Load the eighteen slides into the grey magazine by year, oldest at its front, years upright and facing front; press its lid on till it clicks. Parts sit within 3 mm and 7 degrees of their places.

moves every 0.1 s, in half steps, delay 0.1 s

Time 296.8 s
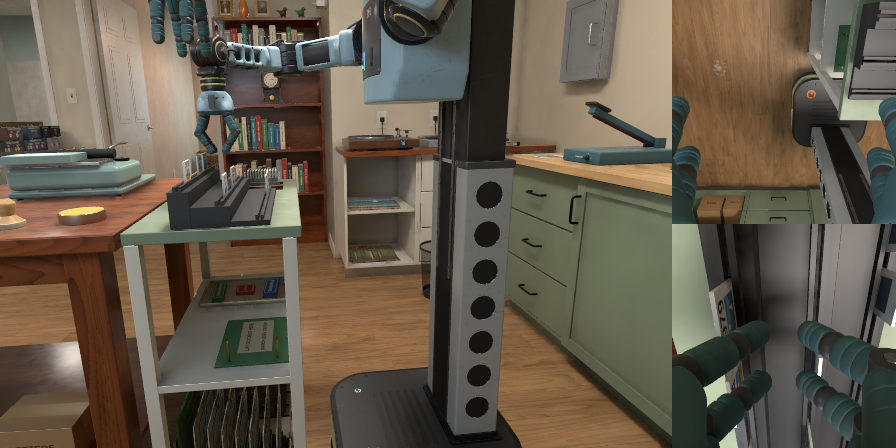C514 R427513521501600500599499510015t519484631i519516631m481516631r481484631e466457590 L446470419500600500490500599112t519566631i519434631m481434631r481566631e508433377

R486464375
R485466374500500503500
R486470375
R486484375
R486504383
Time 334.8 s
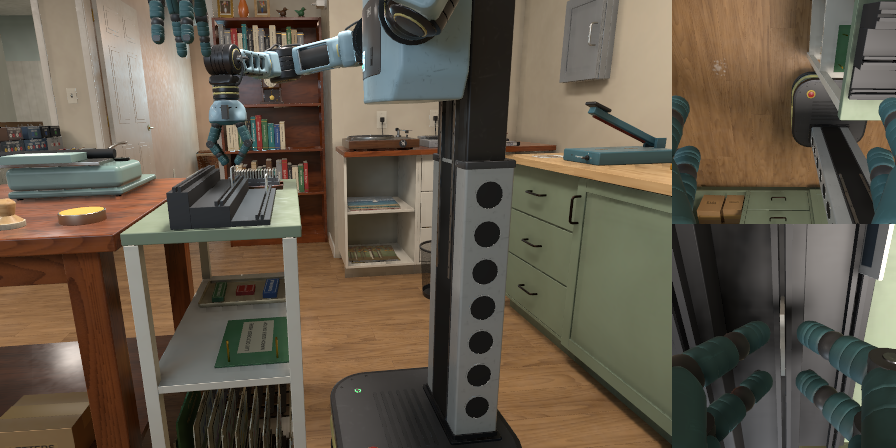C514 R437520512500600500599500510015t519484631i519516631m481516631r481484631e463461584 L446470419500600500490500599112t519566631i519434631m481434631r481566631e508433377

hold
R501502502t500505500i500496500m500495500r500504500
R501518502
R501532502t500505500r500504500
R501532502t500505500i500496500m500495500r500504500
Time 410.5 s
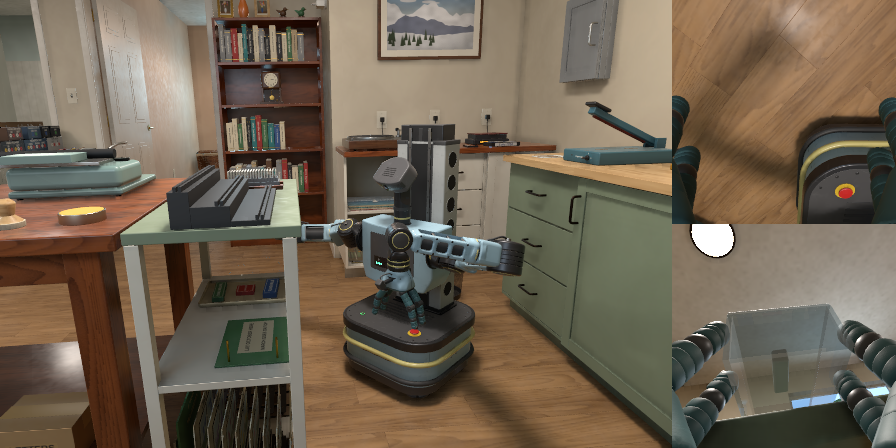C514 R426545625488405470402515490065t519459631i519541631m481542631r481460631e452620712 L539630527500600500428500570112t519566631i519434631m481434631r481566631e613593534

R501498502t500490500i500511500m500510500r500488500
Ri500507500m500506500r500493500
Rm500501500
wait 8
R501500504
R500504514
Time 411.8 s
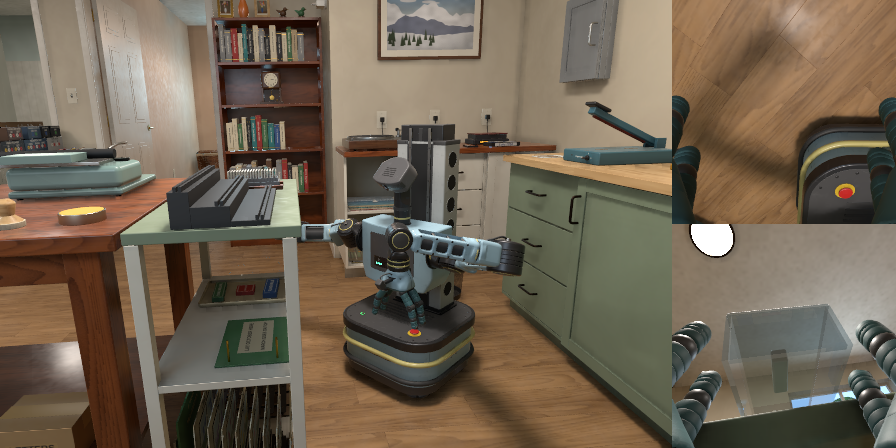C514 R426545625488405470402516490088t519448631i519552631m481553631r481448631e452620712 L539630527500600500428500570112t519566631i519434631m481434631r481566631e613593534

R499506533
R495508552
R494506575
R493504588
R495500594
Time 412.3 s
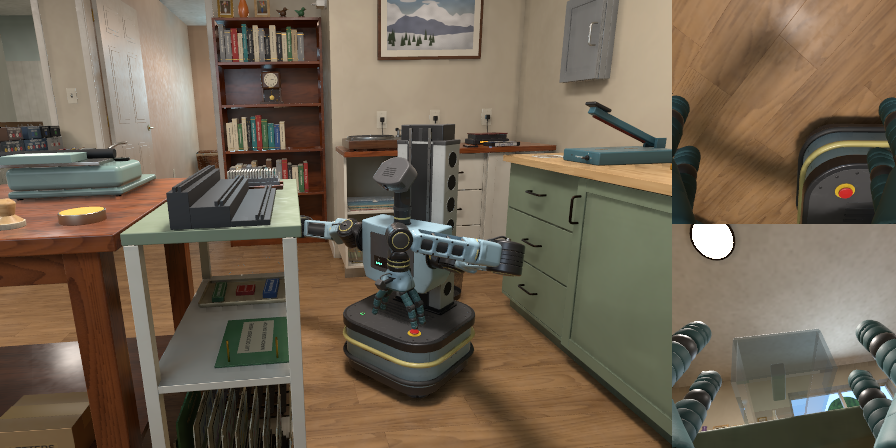C514 R425546634488405470402516490088t519448631i519552631m481553631r481448631e457614721 L539630527500600500428500570112t519566631i519434631m481434631r481566631e613593534

R494498585e562438554
R496498557
hold
hold
hold
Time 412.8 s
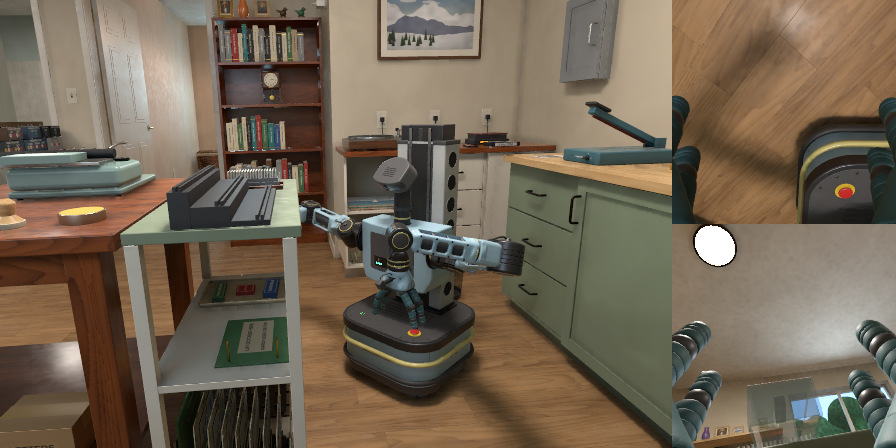C514 R424547649488405470402516490088t519448631i519552631m481553631r481448631e468601732 L539630527500600500428500570112t519566631i519434631m481434631r481566631e613593534

hold
L501498502
R503494500 L501494502
R501488502e500490500 L501488502e500488500
R501480502e500480500 L502480499e500480500
R501472502e500470500 L502474499e500472500
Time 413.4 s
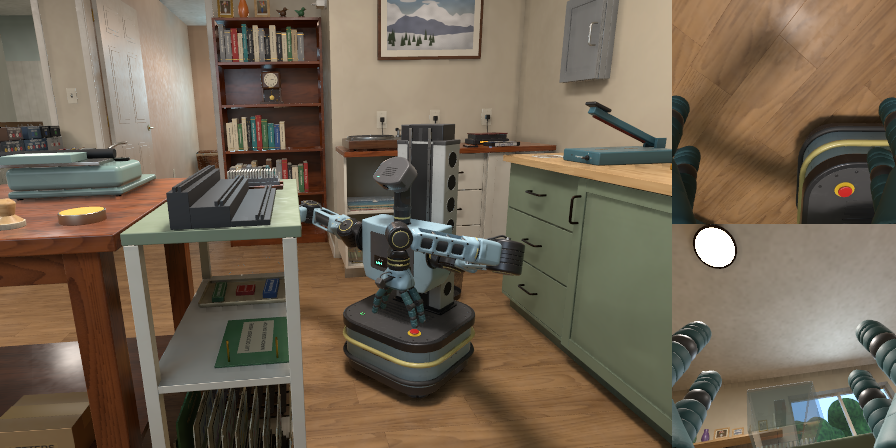C514 R424546649488405470402516490088t519448631i519552631m481553631r481448631e468601732 L539629527500600500428500570112t519566631i519434631m481434631r481566631e612593534

R503464500e499466498 L500466500e500466500
R503458500e499462498 L501458502e500460500
R503450500e497458500 L501450502e497454500
R501444502e497452500 L501444502e497450500
R501438502e499448498 L500440500e497446500
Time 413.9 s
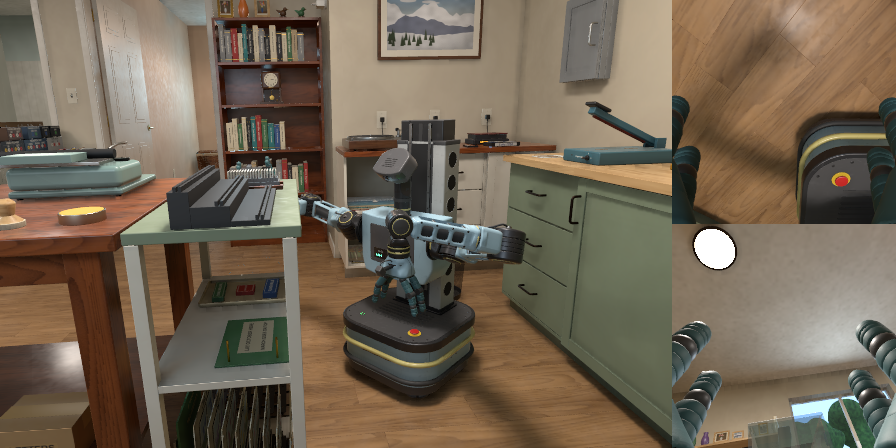C514 R424537649488405470402516490088t519448631i519552631m481553631r481448631e468593732 L539620527500600500428500570112t519566631i519434631m481434631r481566631e612585534

R501442502e499448498 L500442500e498446501
R502448499e499452498 L502448499e500450500
R502450499e499452498 L503452500e500452500
R503450500e499454498 L501452502e500452500
R501454502e500454500 L501454502e500454500
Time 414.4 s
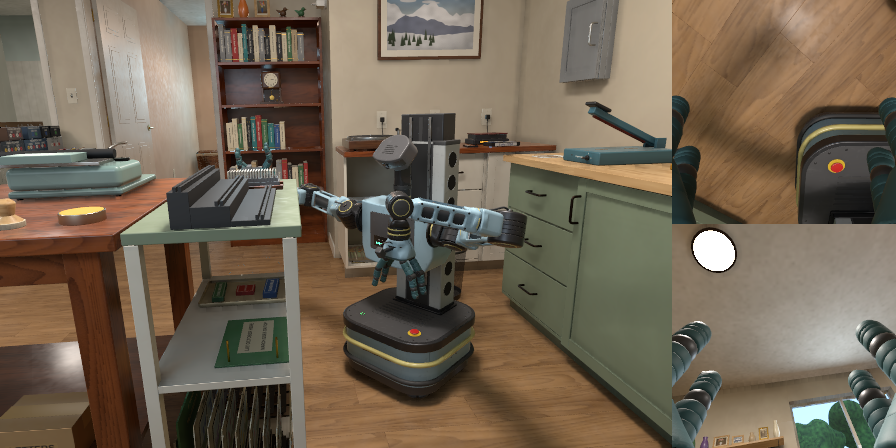C514 R424524649488405470402516490088t519448631i519552631m481553631r481448631e468582732 L539608527500600500428500570112t519566631i519434631m481434631r481566631e612573534

R501452502e500456500 L500452500e499454498
R501450502e499452498 L500450500e499452498
R503446500e499450498 L502446499e500448500
R503448500e499450498 L503450500e500450500
R503450500e499450498 L501452502e500450500
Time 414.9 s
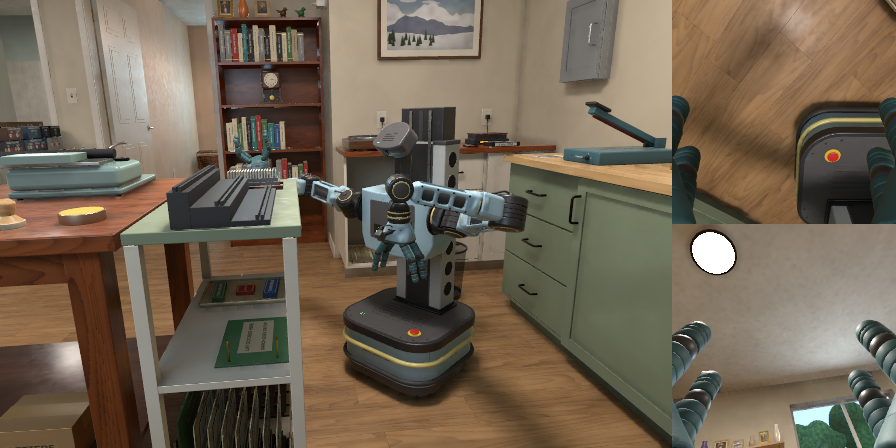C514 R424513649488405470402516490088t519448631i519552631m481553631r481448631e468571732 L539596527500600500428500570112t519566631i519434631m481434631r481566631e612562534

R503452500e500450500 L501452502e500450500
R501448502e499450498 L500448500e499450498
R501448502e499450498 L502448499e500450500
R503448500e499452498 L503450500e500450500
R503452500e499452498 L501452502e500452500
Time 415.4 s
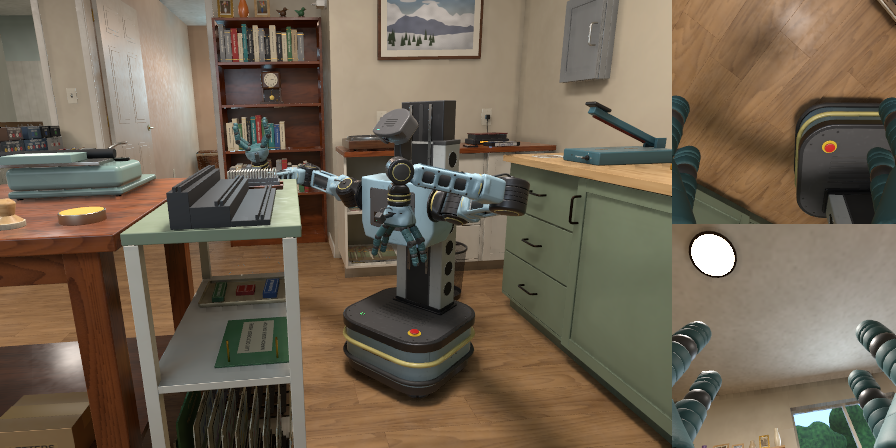C514 R423502649488405470402516490088t519448631i519552631m481553631r481448631e468560732 L539585526500600500428500570112t519566631i519434631m481434631r481566631e612551534

R503450500e499452498 L501452502e499452498
R501448502e499450498 L500448500e497448500
R501448502e499450498 L502448499e500448500
R503450500e499450498 L503448500e500450500
R503450500e499452498 L501450502e500452500
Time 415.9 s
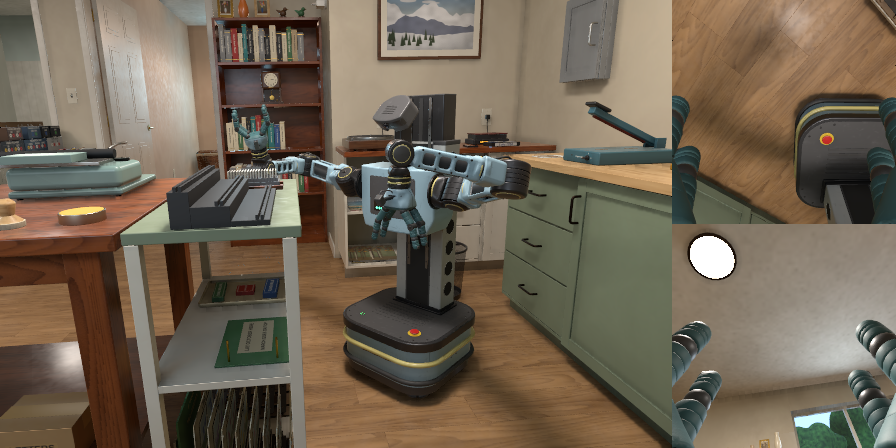C514 R423491649488405470402516490088t519448631i519552631m481553631r481448631e468549732 L539574526500600500428500570112t519566631i519434631m481434631r481566631e612540534

R503450500e499454498 L501452502e499452498
R501448502e499452498 L501450502e499450498
R501446502e499448498 L503448500e500448500
R503450500e499448498 L503448500e500450500
R503450500e499450498 L502448499e498450501
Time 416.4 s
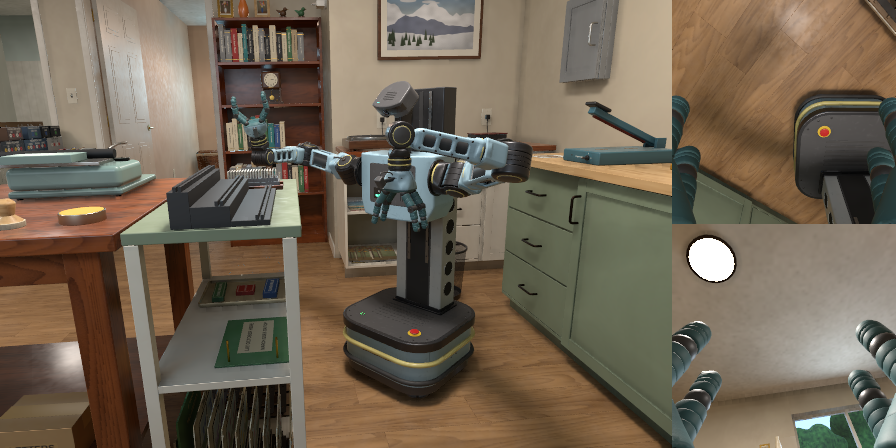C514 R423480649488405470402516490088t519448631i519552631m481553631r481448631e468538732 L539563527500600500428500570112t519566631i519434631m481434631r481566631e612529534

R503450500e499454498 L500452500e497452500
R501452502e499454498 L501454502e499454498
R501450502e497452500 L501452502e499452498
R503448500e499448498 L503448500e500448500
R503448500e499450498 L503448500e500448500
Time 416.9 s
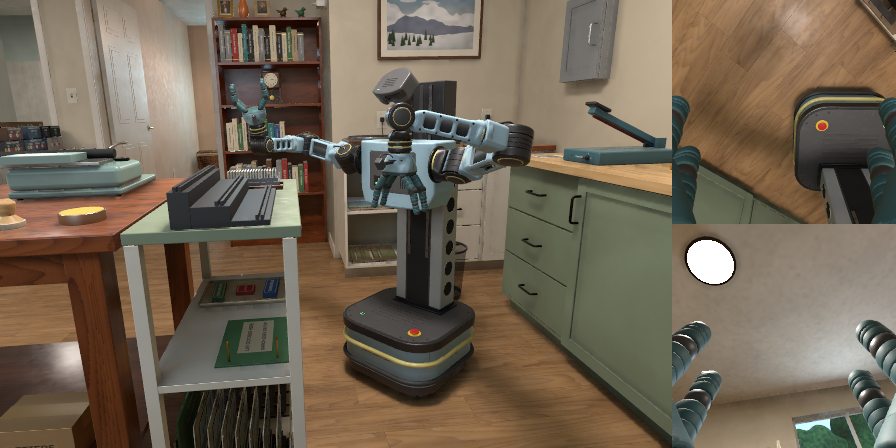C514 R423469649488405470402516490088t519448631i519552631m481553631r481448631e468527732 L539552527500600500428500570112t519566631i519434631m481434631r481566631e612518534

R503450500e499452498 L503450500e500450500
R503448500e499452498 L500450500e497450500
R503450500e499452498 L500452500e497452500
R503452500e499454498 L501452502e497452500
R501454502e499454498 L503452500e500454500
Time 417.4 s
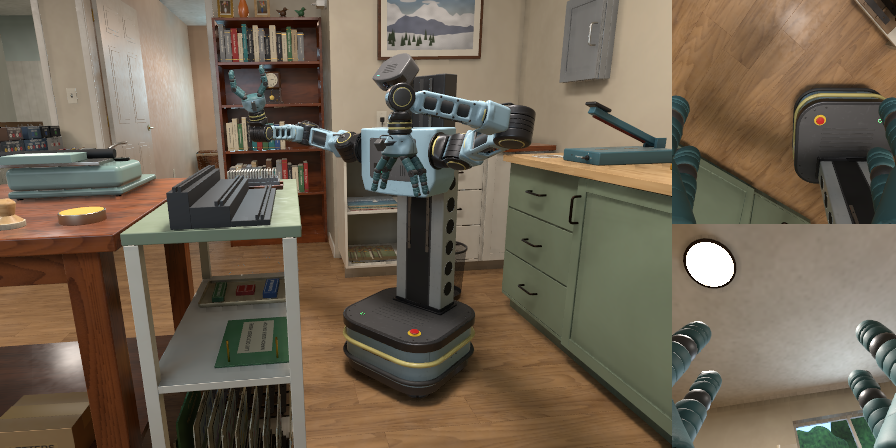C514 R424458649488405470402516490088t519448631i519552631m481553631r481448631e468515732 L539541526500600500428500570112t519566631i519434631m481434631r481566631e612507534

R501454502e499456498 L503454500e500454500
R503456500e500456500 L503458500e500456500
R503462500e500458500 L501464502e500458500
R503470500e500460500 L501470502e502464499
R503480500e500472500 L501478502e499474498
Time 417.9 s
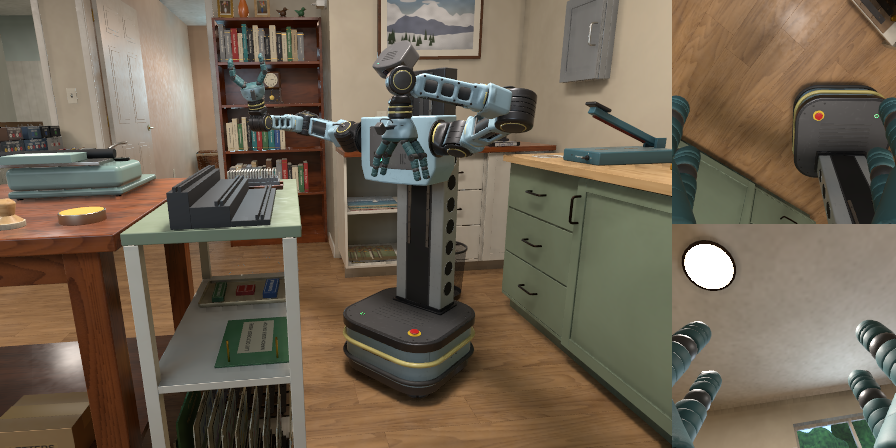C514 R423449649488405470402516490088t519448631i519552631m481553631r481448631e468505732 L539532527500600500428500570112t519566631i519434631m481434631r481566631e612497534

R503486500 L503486500e499484498
hold
hold
hold
R502498503
hold
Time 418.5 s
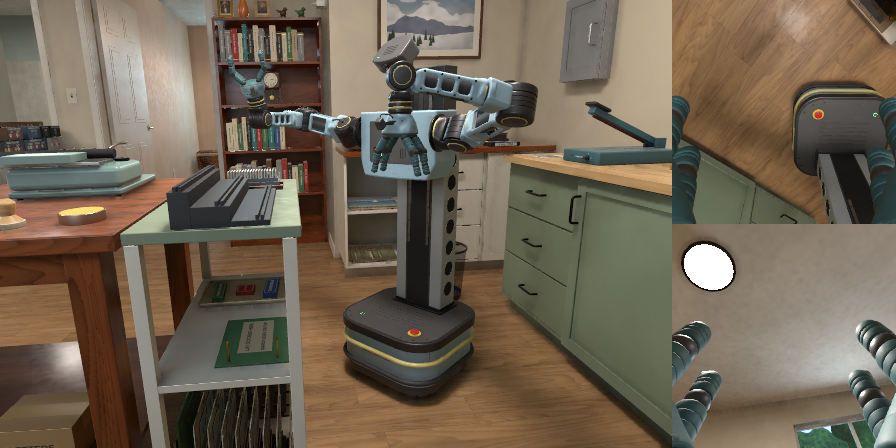C514 R423447649488405470402516490088t519448631i519552631m481553631r481448631e468501732 L539530527500600500428500570112t519566631i519434631m481434631r481566631e613493534

hold
R519490496499504516500t500513500i500488500m500489500r500511500
R536482492499510533500
R553478485498514553500t500512500i500488500m500489500r500511500
R567480480497518566500t500512500i500489500m500489500r500511500
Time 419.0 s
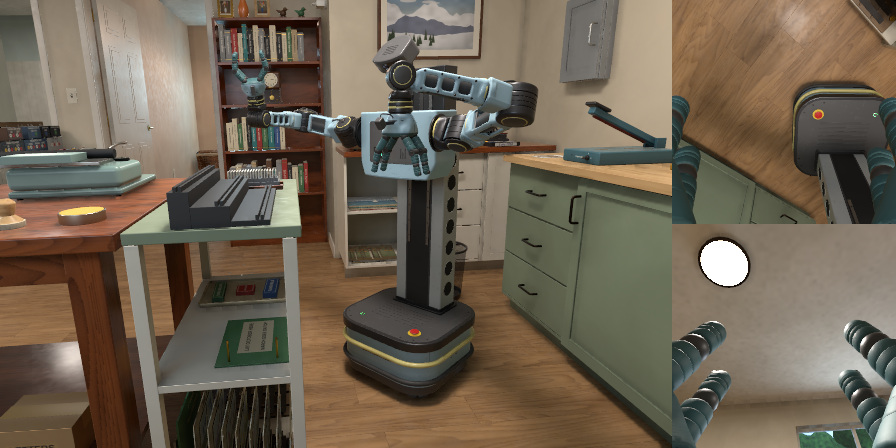C514 R427445648498404471400504494068t519459631i519543631m481544631r481457631e467502731 L539530527500600500428500570112t519566631i519434631m481434631r481566631e613493534

R575490474494518572500t500512500i500488500m500489500r500511500
R577500471496518574500t500512500i500488500m500489500r500511500
R576514466495518577500t500511500i500488500m500488500r500512500
R575526464495516577500t500505500i500495500m500488500r500511500
R573542461495514577500t500504500i500494500m500494500r500506500
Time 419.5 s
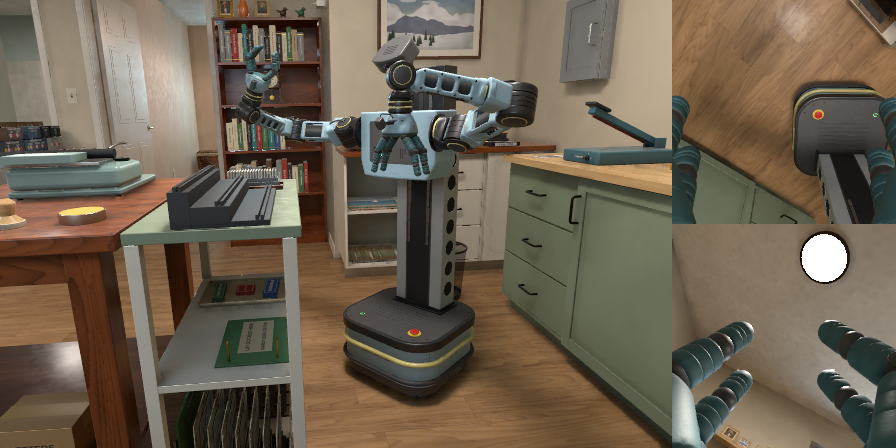C514 R444445642545415472413451508036t519475631i519527631m481529632r481472632e458512722 L539530527500600500428500570112t519566631i519434631m481434631r481566631e613493534

R569554459496512578500t500501500i500498500
R566566459497510580500t500505499i500491498m500494498r500507498
R561576458497508580500t500501500i500499499m500498499r500502499
R552588456498504582500i500499500m500498500r500501500
R544596455500502583500
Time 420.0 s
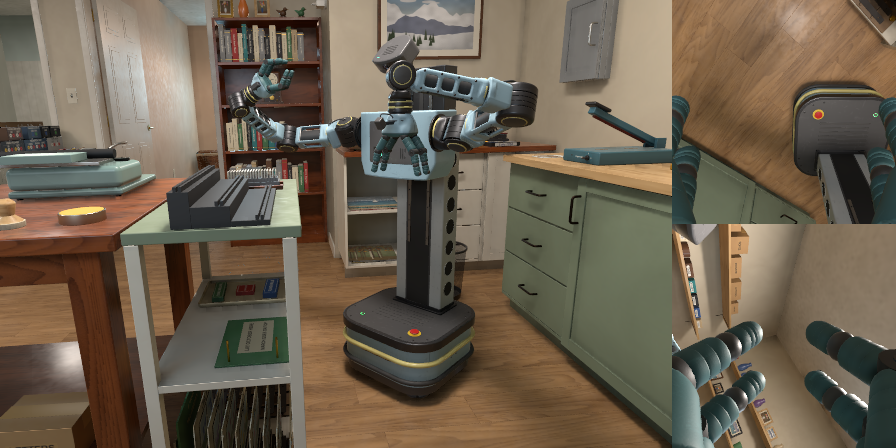C514 R460459633583453469456412517026t519479631i519522630m481522631r481479631e450519709 L539530527500600500428500570112t519566631i519434631m481434631r481566631e613493534

R533604457500500583500e479492446
R523608460501500585500
R510612461504498585500
R498614462505496587500
R482614464508494587500
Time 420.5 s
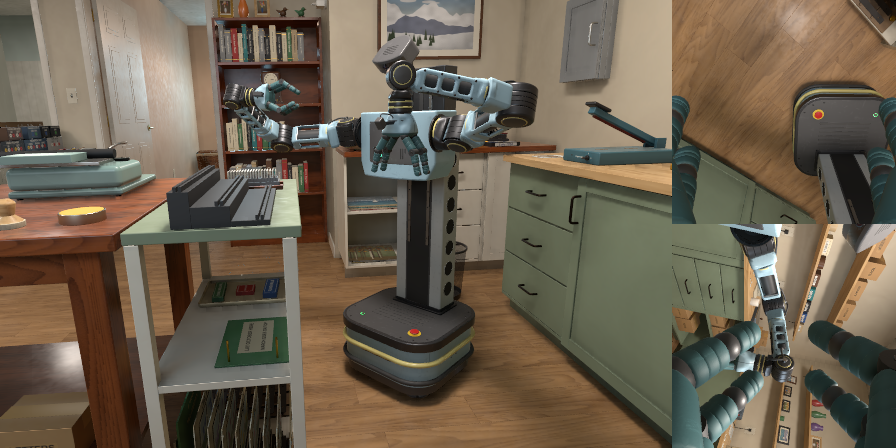C514 R465485623595512470517403517028t519478631i519523631m481522631r481478631e446518698 L539530527500600500428500570112t519566631i519434631m481434631r481566631e613493534

R469612466510492588500
R454604469513492588500
R442596472513492588500e494466460 Le497500500
R425582477516492589500e499446474
R413568480519494589500e501432477
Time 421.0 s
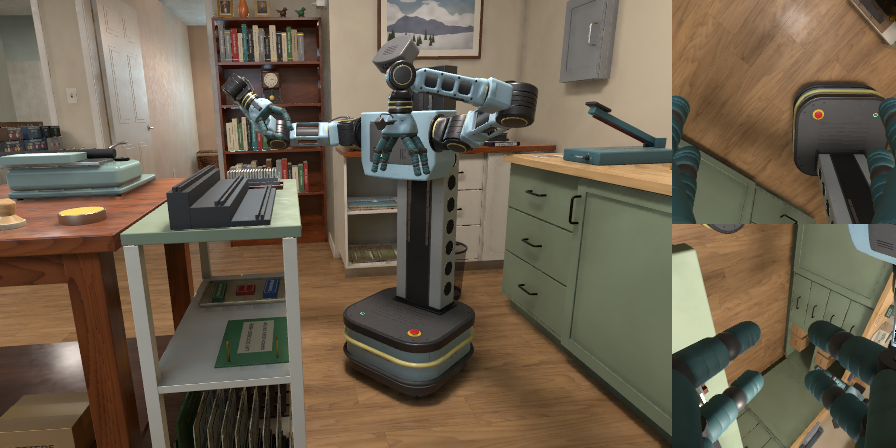C514 R455510615569570479573433515028t519478631i519522631m481522631r481478631e444513687 L539530526500600500428500570112t519566631i519434631m481434631r481566631e613493534

R402548486523496592500e506420481
R395532490526498589500e511418480
R402512493523498579500e513424481
R417504497520500564500e515438487
R448522499511500541500
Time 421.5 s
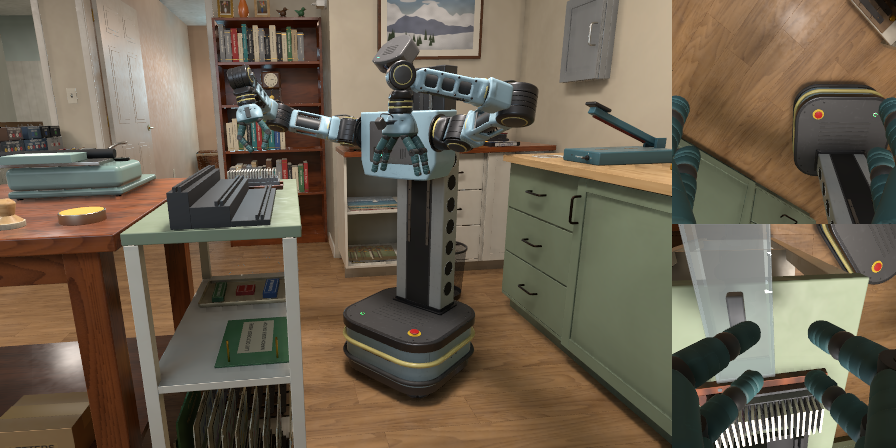C514 R433520612513599496599487511028t519478631i519522631m481522631r481478631e445497682 L539530526500600500428500570112t519566631i519434631m481434631r481566631e613493534

R477546502505500521500
R494552502
R500540503
R501522502
R503510500
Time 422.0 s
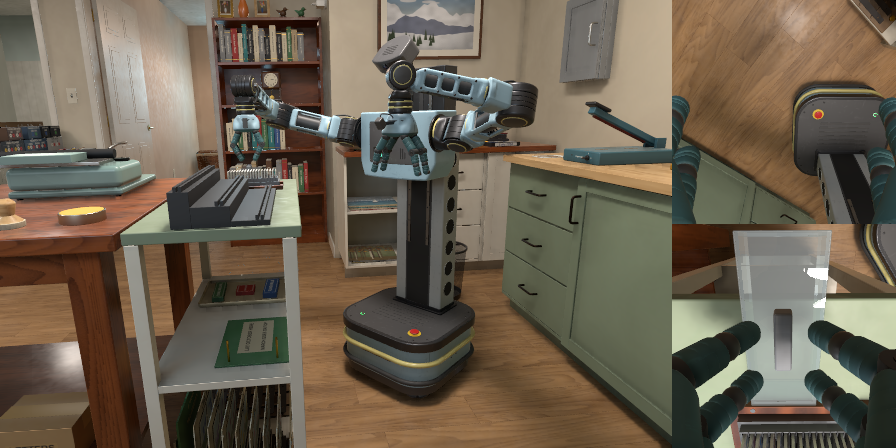C514 R427528613500600500599500511028t519478631i519522631m481522631r481478631e446496683 L539530527500600500428500570112t519566631i519434631m481434631r481566631e613493534

R503502500
hold
hold
R500516500500502500500
R500530500
R500534500
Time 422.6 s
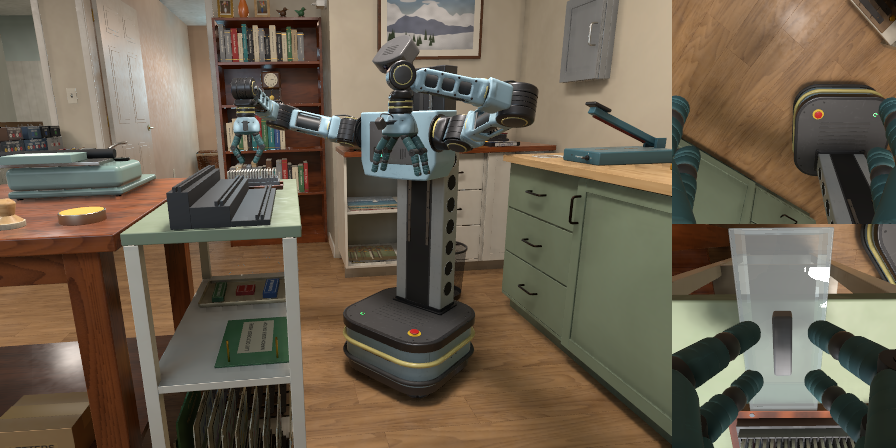C514 R427530612500600500599500510028t519478631i519522631m481522631r481478631e446496684 L539530527500600500428500570112t519566631i519434631m481434631r481566631e613493534

R500524500
R503512500
R503504500
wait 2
Rt500505500i500495500m500495500r500506500
hold
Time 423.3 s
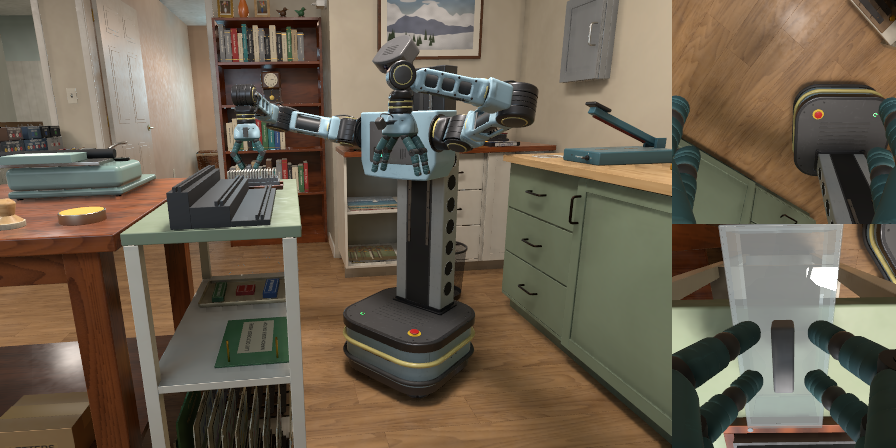C514 R427534612500600500600500510028t519478631i519522631m481522631r481478631e445498684 L539530527500600500428500570112t519566631i519434631m481434631r481566631e613493534

Rt500505500i500495500m500495500
Rt500505500i500495500m500495500r500506500
Rt500505500i500495500m500495500r500506500
Rt500505500i500495500m500495500r500506499
Rt500505500i500495500m500495500r500507499
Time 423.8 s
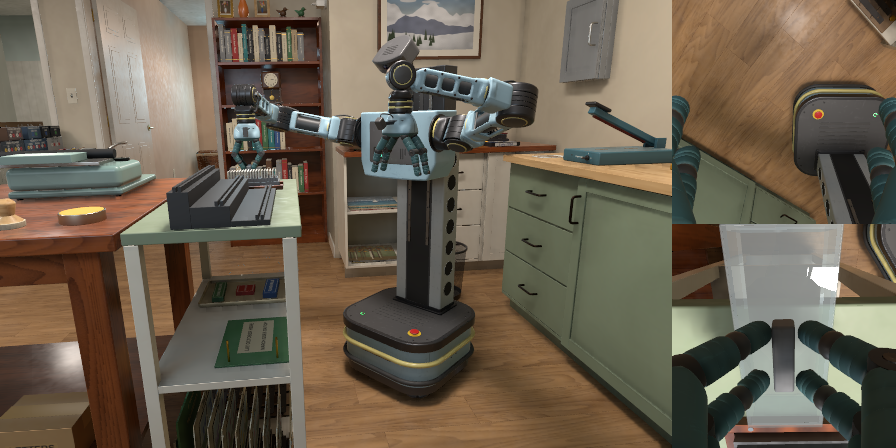C514 R427534612500600500600500510014t519486631i519516631m481515631r481483632e445498684 L539530527500600500428500570112t519566631i519434631m481434631r481566631e613493534

R501500502t500500499i500499500m500500499r500507500
R501492502t500502499i500497499m500497499r500502499
R501484502t500511495i500484493m500483493r500515493
R501466502t500520490i500471483m500470483r500527484
R501450502500502500500t500525486i500464476m500463476r500535477
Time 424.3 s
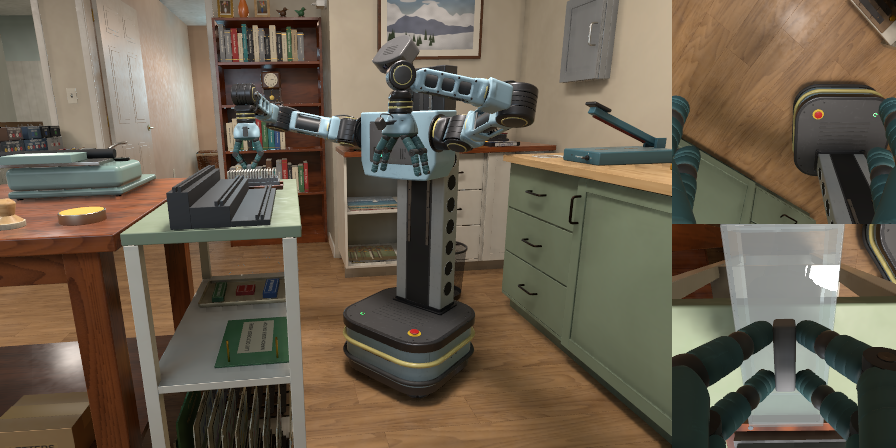C514 R427533612500600500600500510010t519487631i519513631m481514631r481488631e445498684 L539530526500600500428500570112t519566631i519434631m481434631r481566631e613493534

R501442502500516500500
R503444500500530500500t500523487
R502446496500540500500e510468486
R504448492500544500500e513460484
R506450481501546502500e516456474
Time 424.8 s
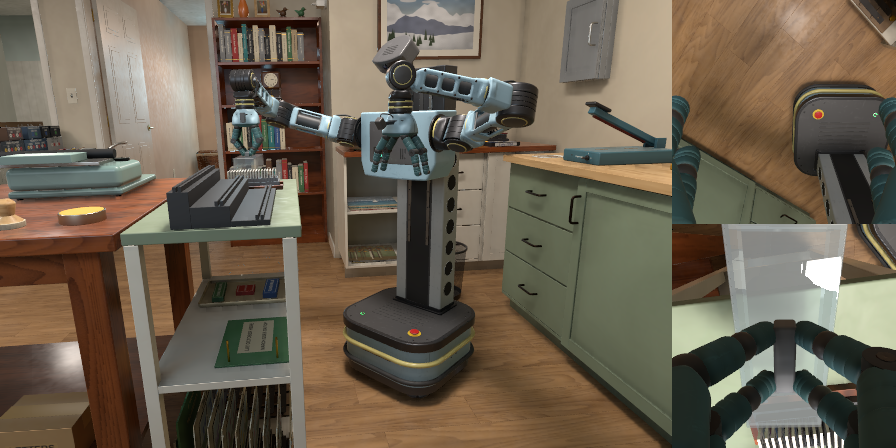C514 R427522612500600500600500495007t519489630i519512631m481512631r481488631e446493682 L539530526500600500428500570112t519566631i519434631m481434631r481566631e613493534

R509458471501546502500e518456466
R511470460500546500500e516464457
R514480454498546501500
R516490450498546501500
R515496448498544501500
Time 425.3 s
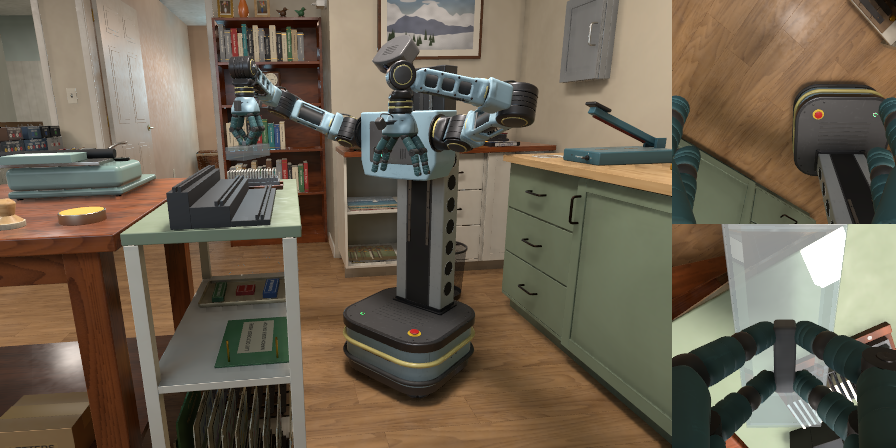C514 R429514605500600500592500461007t519489630i519512631m481512631r481488631e450485674 L539530526500600500428500570112t519566631i519434631m481434631r481566631e613493534

R515500448500544500500
R515500448500544500500
R515500448500546500500
R515500448498546501500
R515500448498546501500
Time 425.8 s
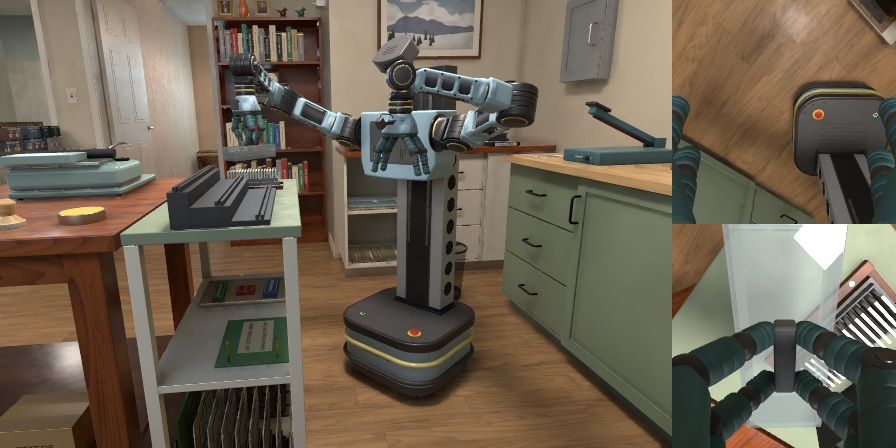C514 R432514593500600501573500431007t519489630i519512631m481512631r481488631e453483662 L539530526500600500428500570112t519566631i519434631m481434631r481566631e613493534

R515500448498544501500
R513502449498544501500
R514504451498546501500
R514512454500546500500
R512518458500546500500t500522488r500534477
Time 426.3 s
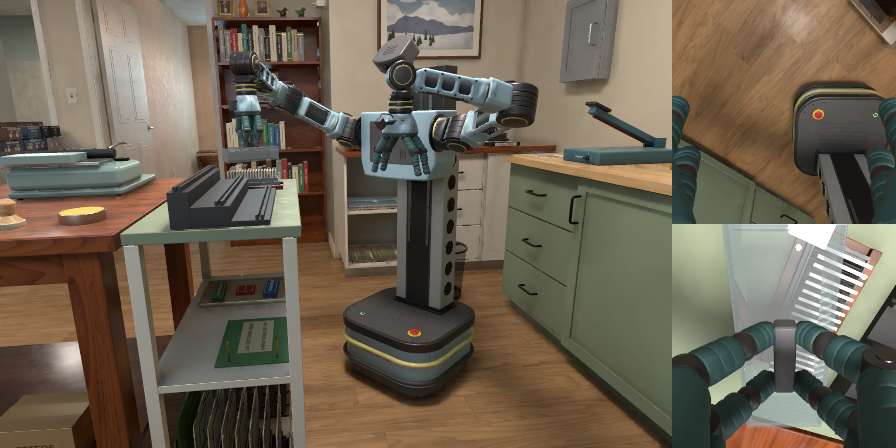C514 R435514581500600500544500410007t519489630i519512631m481512631r481488631e459482650 L539530526500600500428500570112t519566631i519434631m481434631r481566631e613493534

R509522471498544501500
R505520487498542501500
R503514498498528501500 L500498503
hold
R500500503500504500500
